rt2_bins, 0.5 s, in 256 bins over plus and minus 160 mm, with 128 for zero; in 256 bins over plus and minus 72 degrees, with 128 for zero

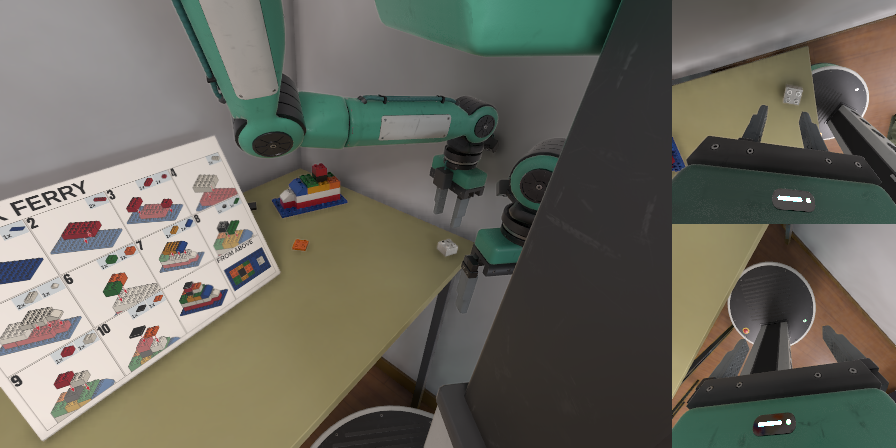R 124 -103 108, 0 0 -100, 0 -100 0, 110. L 386 -129 91, 0 1 -100, -96 -27 -1, 47. Base. Camera -204 190 491, 82 -11 -56, -12 -99 1

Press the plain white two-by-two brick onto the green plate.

0 128 128 128 128 128 128 0 120 121 105 128 128 128 145 128 128 128
